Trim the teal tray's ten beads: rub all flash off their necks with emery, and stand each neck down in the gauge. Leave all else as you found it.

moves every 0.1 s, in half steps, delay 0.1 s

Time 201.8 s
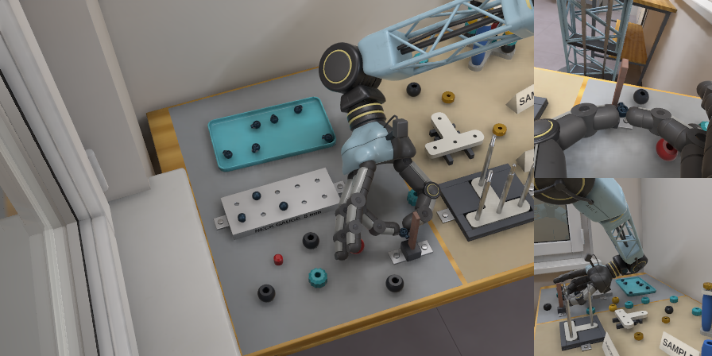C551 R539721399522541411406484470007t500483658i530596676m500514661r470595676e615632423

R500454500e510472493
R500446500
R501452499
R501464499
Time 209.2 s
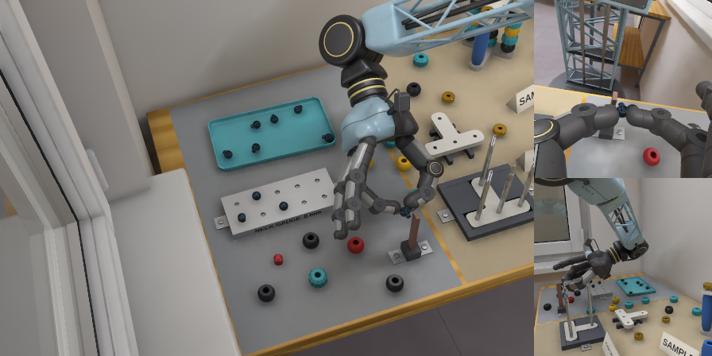C551 R538708400521541411406484471007t500483659i530594676m500514660r470594676e617624421

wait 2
R503500497
R506502495503500500500
R506508495
R506516497
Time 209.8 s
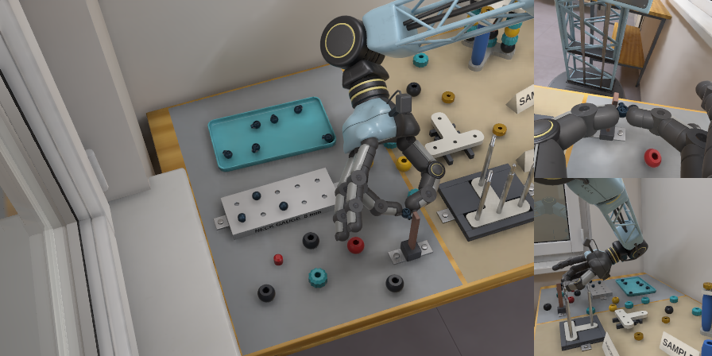C551 R539709399521542412406485471007t500483659i530594676m500514660r470594676e618624421

R504528499
R501538499
R501546499
R501546499
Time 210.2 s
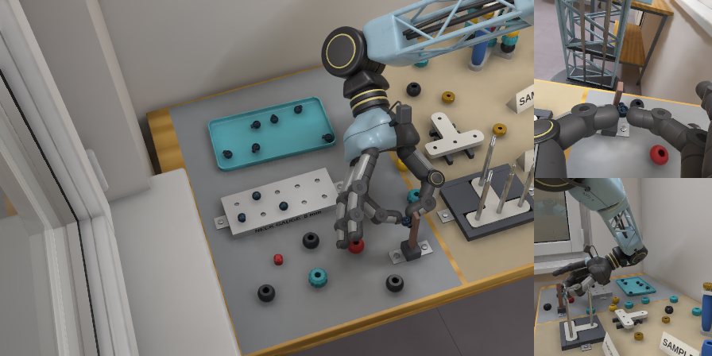C551 R539715399521542411406485471008t500483659i530594676m500514660r470594676e617626421

R500534500
R496522501
R496498501
R499476501
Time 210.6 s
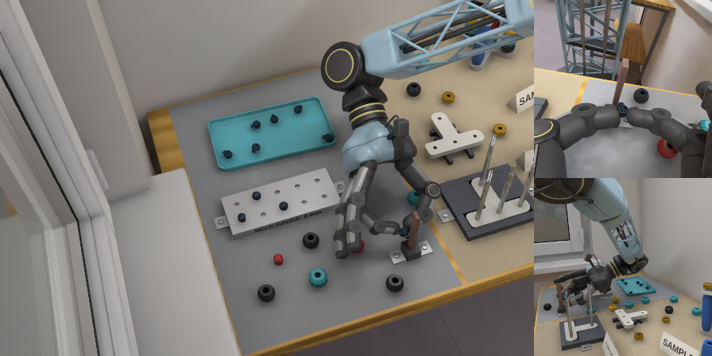C551 R539721399521541411406485471007t500483659i530594676m500514660r470594676e616631423

R500454500
R501446499e510470493
R501452499
R503464500
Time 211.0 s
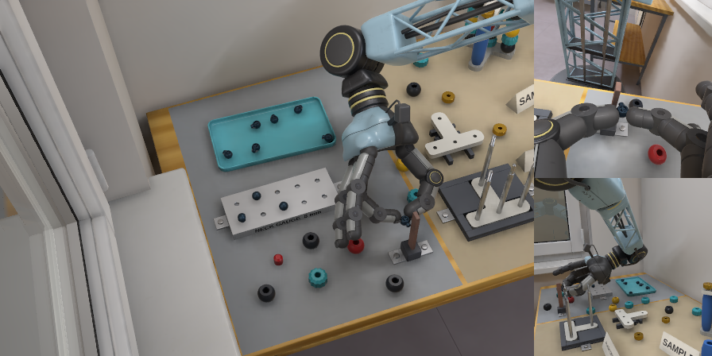C551 R539711399521542412406485471007t500483659i530594676m500514660r470594676e618625421

R504488499
R504510499
R503530497
R501542499
